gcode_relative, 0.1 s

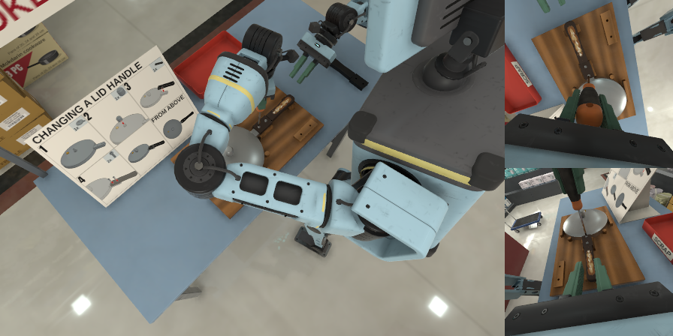R 378 -98 127, 15 83 -53, 98 -18 1, 20. L 405 72 196, 0 1 -100, -72 70 1, 33. Base. Camera 147 487 952, 20 -29 -94, -83 -56 0

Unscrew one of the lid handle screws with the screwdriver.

T2 G91 G1 X-0.2 Y0.5 Z0.0 A0.0 B0.0 C-12.6 S0.5
